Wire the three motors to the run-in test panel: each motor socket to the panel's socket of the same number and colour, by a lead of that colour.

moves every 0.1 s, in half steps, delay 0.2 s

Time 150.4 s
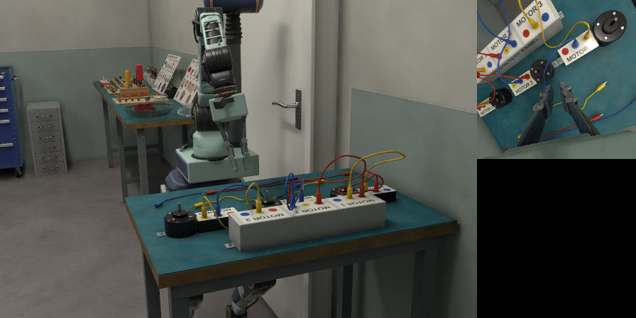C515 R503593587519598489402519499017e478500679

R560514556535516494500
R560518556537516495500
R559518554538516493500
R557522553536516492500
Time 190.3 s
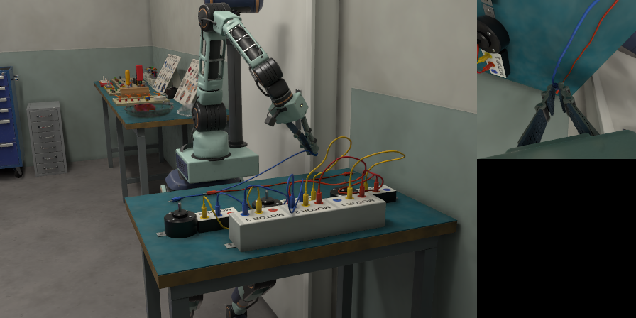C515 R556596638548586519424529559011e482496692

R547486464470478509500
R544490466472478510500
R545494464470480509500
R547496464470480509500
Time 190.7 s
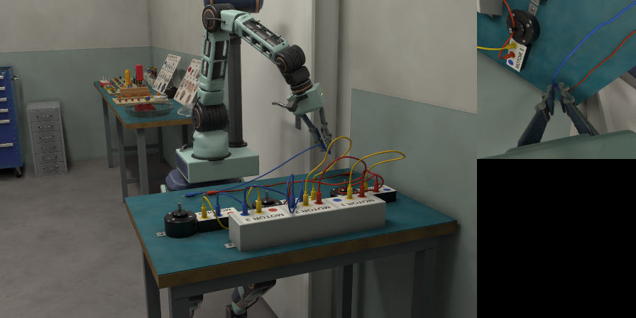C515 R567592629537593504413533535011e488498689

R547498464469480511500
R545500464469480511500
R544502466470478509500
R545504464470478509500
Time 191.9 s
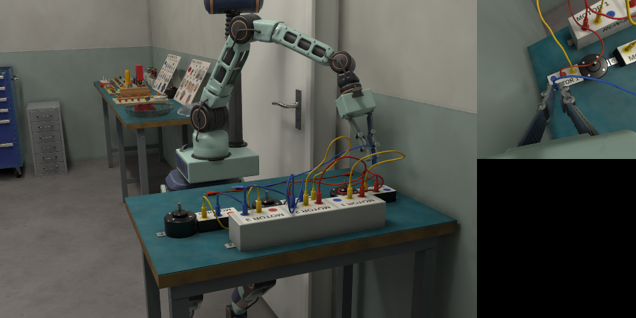C515 R596597606524587456405513473011e511508683

R517540484481486507500
R509532490491492503500
R504520495
R500508500
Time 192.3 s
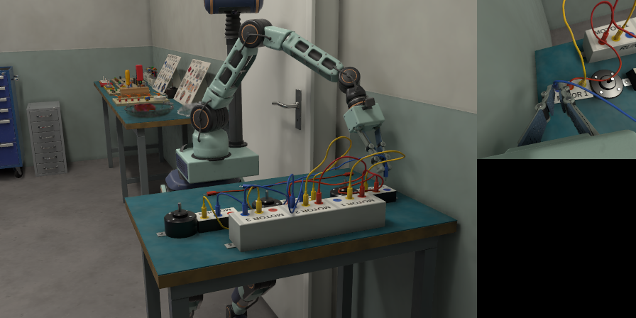C515 R601604602524580446408502461011e516511683

R500504500500500500500
hold
hold
hold
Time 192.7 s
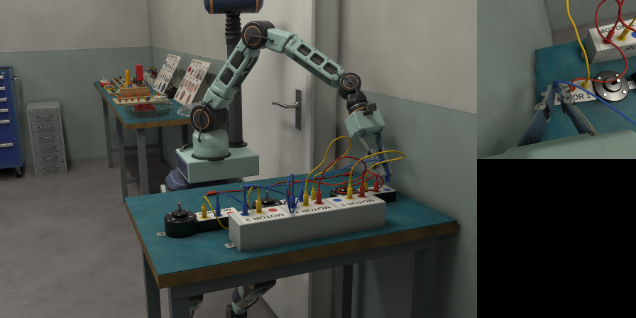C515 R602607601525580445408501460011e518512683

hold
R500502500497500501500
R500506500
R499512502
R498514499
R500514500
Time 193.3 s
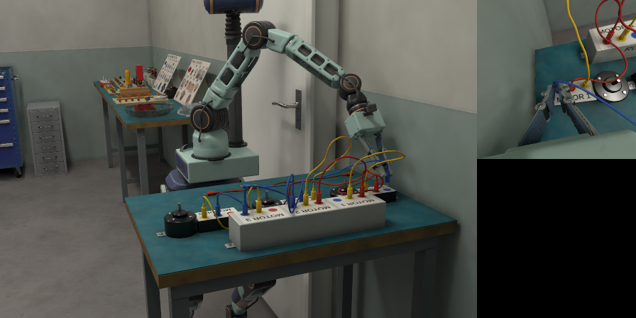C515 R602608601524579444408500460011e519512684

R500514500
R500518500
R500524500502500501500
R500530500
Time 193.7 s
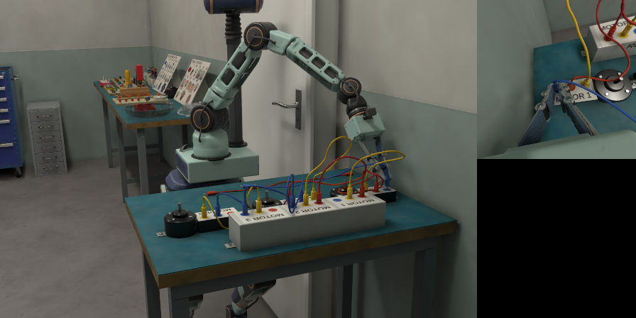C515 R602610601524579444408500460011e520512684

R499532502
R499534502
R499536502
R499532504
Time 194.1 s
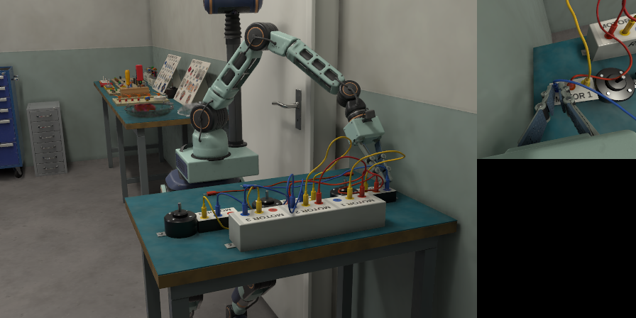C515 R601612601525578443408500460011e521513684

R498530506
R499530504
R499526502
R500514500507500504500
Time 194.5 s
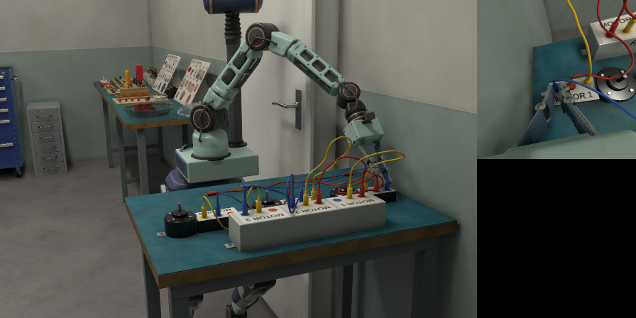C515 R602613601525578442408500460011e521513684

R500502500
R499498502
hold
hold
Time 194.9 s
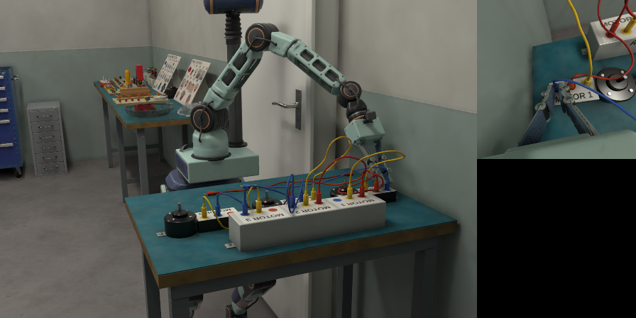C515 R602613601524580444408500460011e521513683

R499498502502500501511
hold
hold
hold
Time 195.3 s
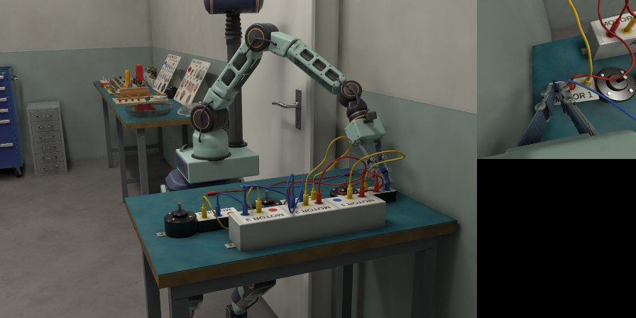C515 R602612601524580445408500460020e520513683

R499494502
R494480505501498503500
R487462508505496506500
R476444511510494514500
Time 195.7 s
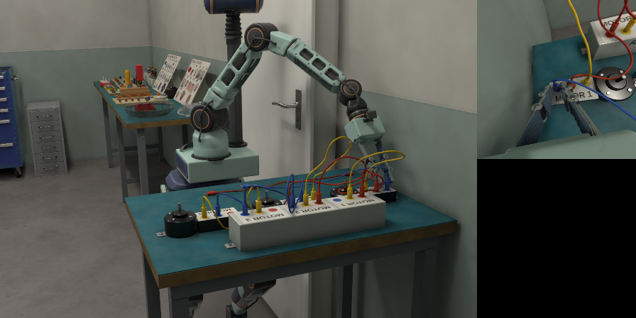C515 R601611602524580446409500459022e519512683

R462440513517490520500
R452444512519486525500
R441456509523484528500
R435468507525484529500
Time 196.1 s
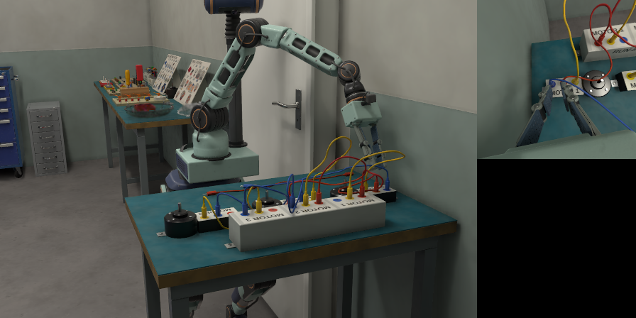C515 R594598604516588456412493452022e511509680

R428480503525484529500
R426490502523484528500
R425496500523484528500
R425502498525486529500
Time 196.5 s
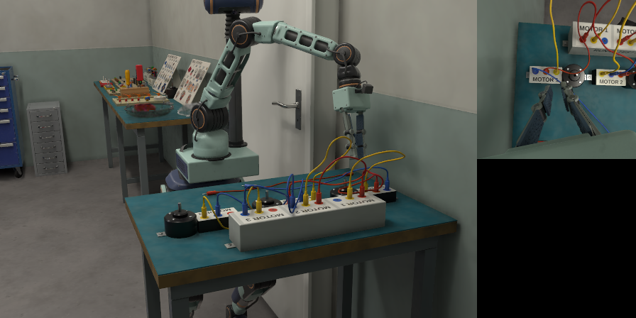C515 R581593605504596471420486441022e508509677

R426508496524486531500
R426510496524484531500
R428510496523484528500
R430512497523484528500
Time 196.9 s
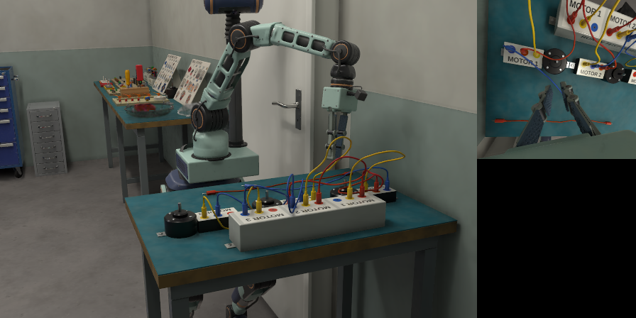C515 R563594605484598490433481428022e507513669

R428514496522484530500
R429516499522486530500
R430518501523486528500
R431520499523484528500
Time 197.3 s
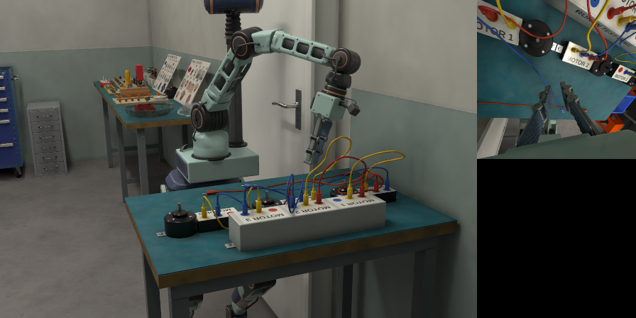C515 R547596604464593503447482417022e509518663

R433522500523484528500
R436524503521486527500
R446522504518488524500
R463516503514492517500
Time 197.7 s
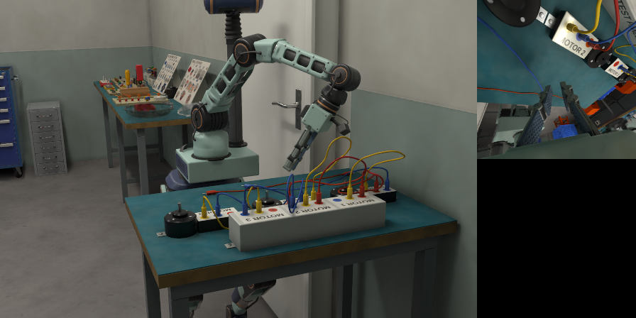C515 R533601604446583512460487409022e511524658

R482508503508496509500
hold
R498500499
hold
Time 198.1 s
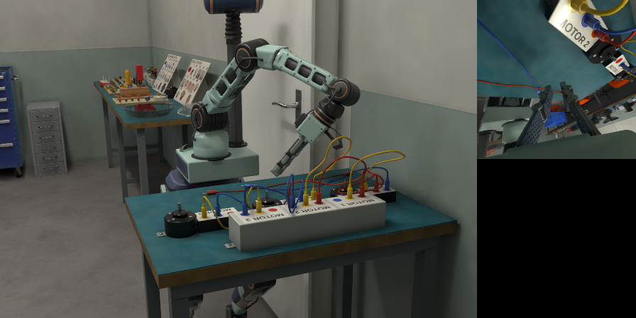C515 R528603605439578515465491407022e512526656

hold
R498494508501500503500
R494488519505502506500
R490488539508504509500
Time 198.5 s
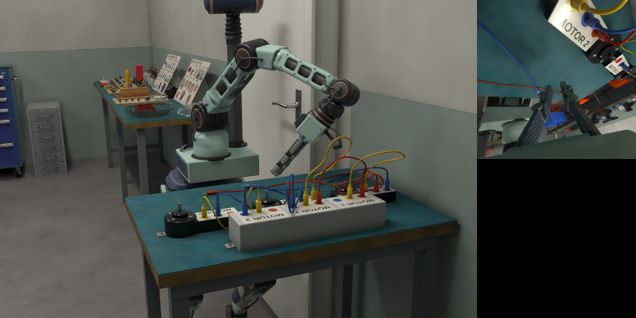C515 R527603605438577516465491407022e512526656

R487494557512508510500e494492505
R484510572515510513500e497494503
R483524576518510516500e504500501
R486532573516510515500
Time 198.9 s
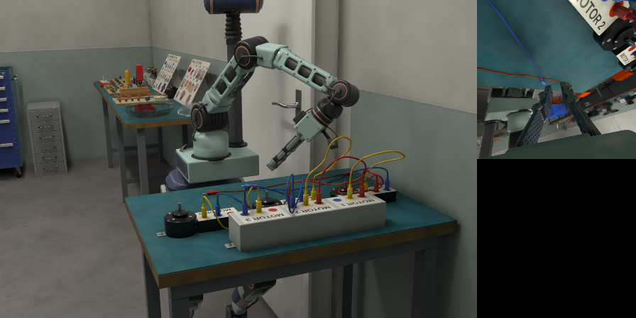C515 R524602617434571525461495408022e511524658

R489532563515508513500
R493524542510506507500
R497516524507504504500
R498508512
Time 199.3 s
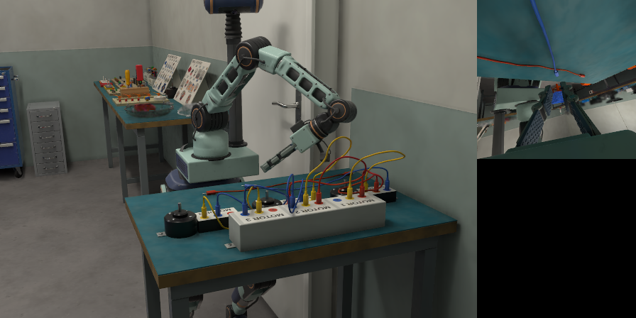C515 R522608630429561535456500410022e513525658

hold
hold
hold
R490506499
R478516497
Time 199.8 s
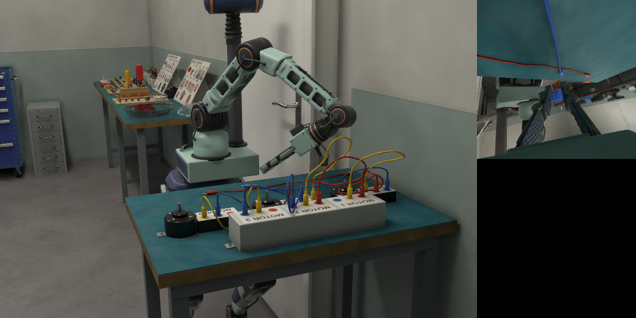C515 R522609632428560536455501410022e513525657

R463528499
R454538500
R458540501500502500500
R470536501
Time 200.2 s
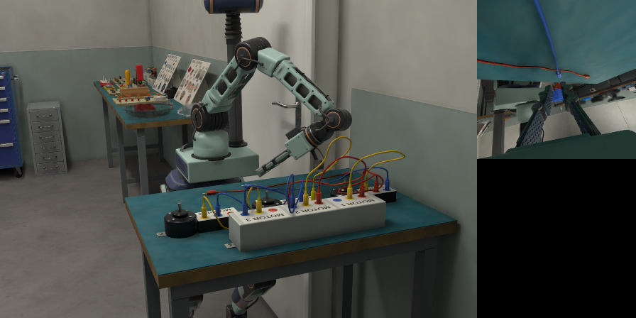C515 R516614632428560537455501411022e510524657

R483526501
R492514504
R504506514
R514500523
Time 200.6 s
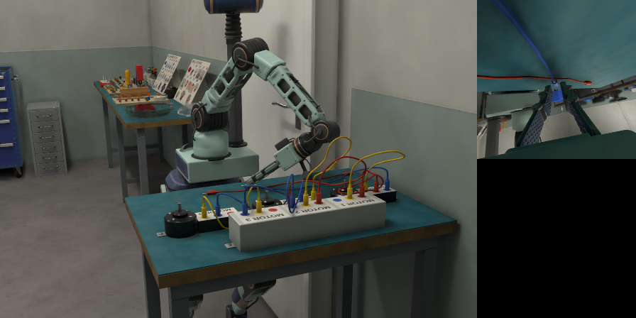C515 R510620632429559537454501411022e509525655

R516498528
R513500527
R507506517
R505510506
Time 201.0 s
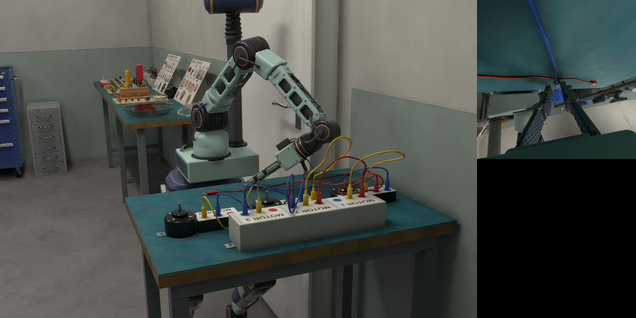C515 R512621636429560537455501411022e510524657

R502508501
hold
R500502500500500500478
hold
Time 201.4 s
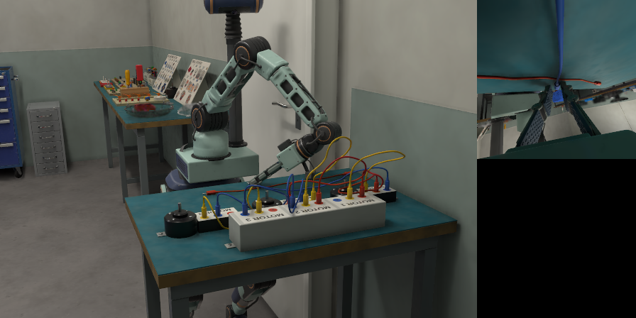C515 R513622638429560537455501411022e511524657

hold
hold
hold
hold
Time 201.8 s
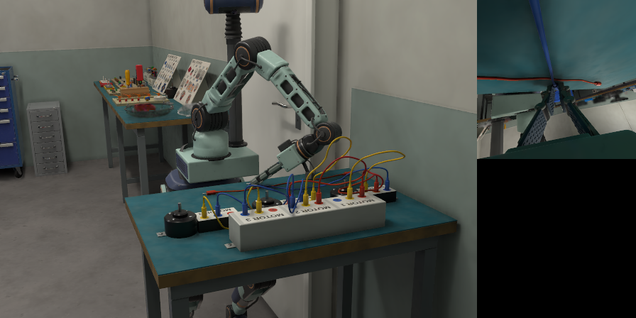C515 R513622638429560537455501411012e511524657

hold
hold
hold
R501486496497500497500
R502468492494502492500
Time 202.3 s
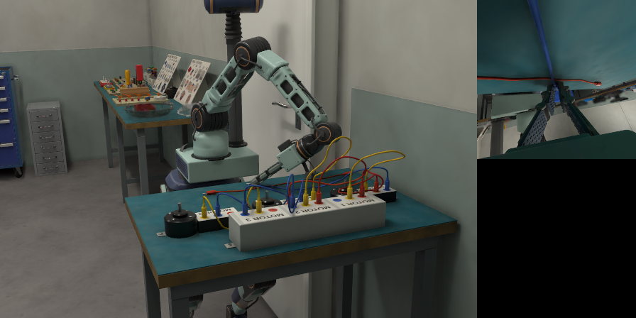C515 R513622638429560537455501411011e511524657

R506446487488506486500
R510430480483508482500
R513420473477510478500
R517420465476510476500
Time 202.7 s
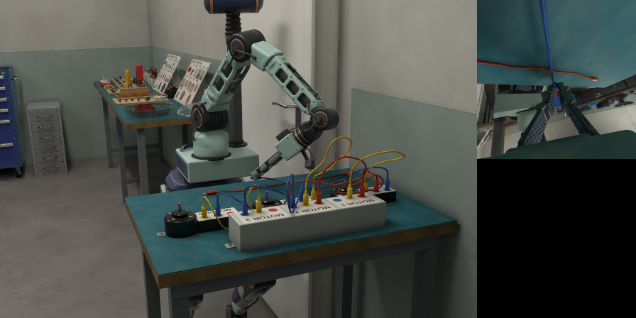C515 R515612635436569534451498413011e505516663

R521424458476510476500
R525432453474512475500
R527440446474512475500
R532448439475510473500
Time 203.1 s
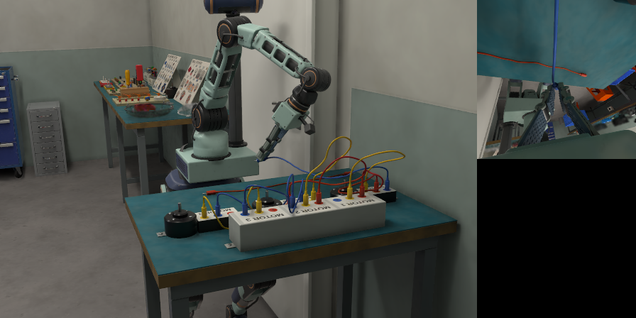C515 R519595626453585524443492418011e496507673

R536460432475510473500
R538468430475510473500
R539476428474510475500
R540484426472510475500
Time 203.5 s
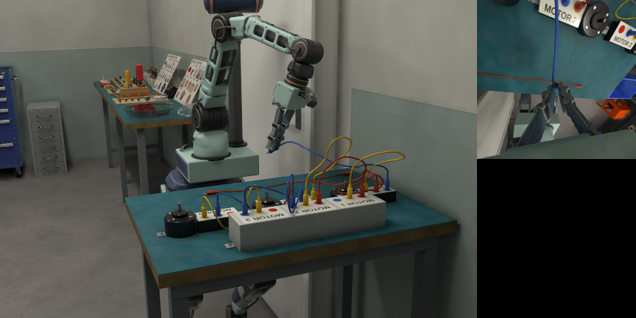C515 R527586612473596510435489425011e493505675

R542492425473510473500
R542494425473510473500
R543498423473510473500
R543500423473510473500
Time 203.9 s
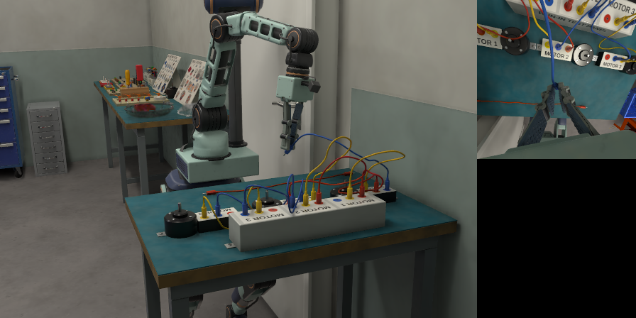C515 R536583596492599492427489433011e492505674

R543504423473512473500
R542508425473512473500
R544512426473510473500
R543518428473510473500
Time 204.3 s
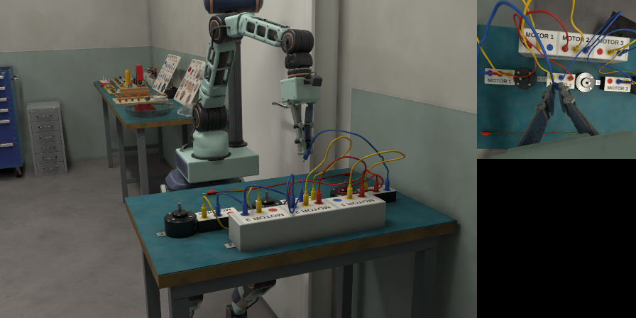C515 R545584579510596473419492442011e491506672

R541530429475510473500
R539540437474508475500
R530548451477508478500
R523550467484506485500
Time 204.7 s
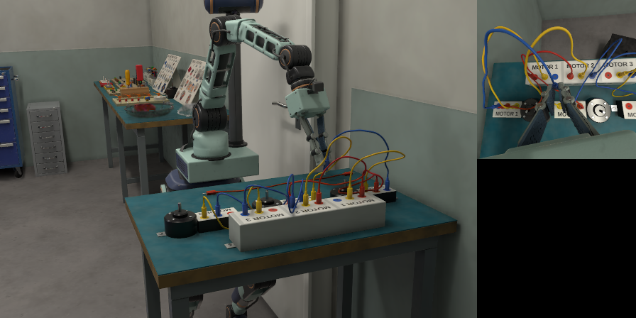C515 R554589564525586455414498449011e492508669

R514542481490504491500
R506526494
R500512500
hold
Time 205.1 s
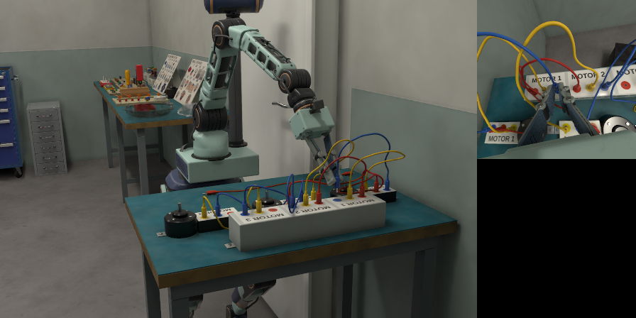C515 R557597559529580447412501452011e494509667

hold
hold
hold
hold
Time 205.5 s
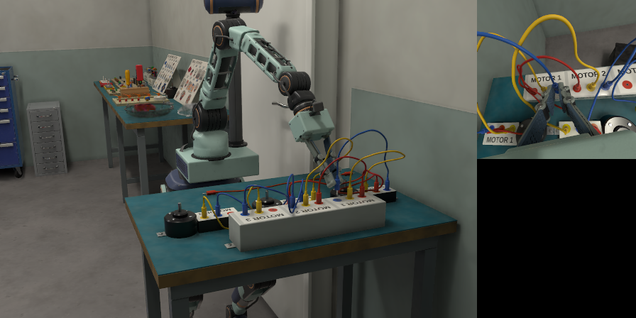C515 R557598559529580447412501452011e494510666

hold
R500506500497500497500
R499514502
R499516502499500497500
R500516500
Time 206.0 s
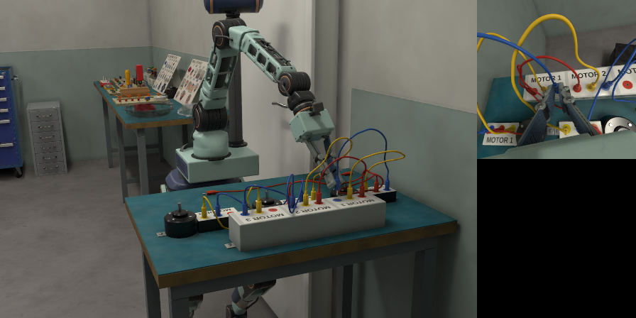C515 R557599559530579446412501452011e494510666

R500516500
R500516500
R500518500
R500524500
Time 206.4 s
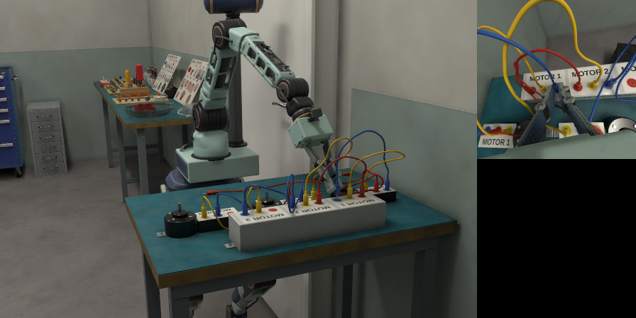C515 R557602559531578446412502452011e494510665

R499528502
R499532502
R499532502505498504500
R499532504
